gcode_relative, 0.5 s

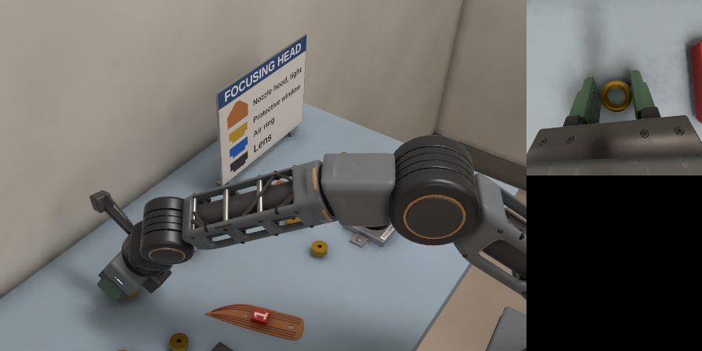R 693 240 27, 58 4 -82, 6 -100 -1, 40. Camera 171 650 753, 41 -65 -64, -84 -54 0

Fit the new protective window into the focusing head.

G91 G1 X-4.5 Y-5.8 Z16.0 A0.1 B0.2 C-0.5 S28.8
